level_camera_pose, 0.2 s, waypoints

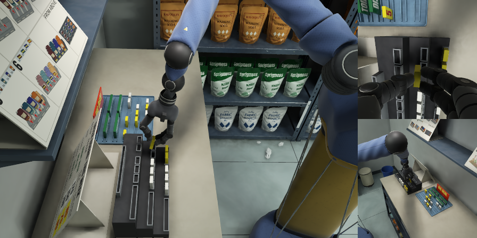R -54 869 783, -24 96 -11, 97 24 -1, 8, tips 0 -16 176, 15 14 178, -15 14 178. Base. Camera 1037, 3 70 71, 100 -5 0
R487717446476596489597524499008t500500500i500500500m500500500 B500500500

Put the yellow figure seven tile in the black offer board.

R488722443475596489597525499000t500508497i500496499m500494498
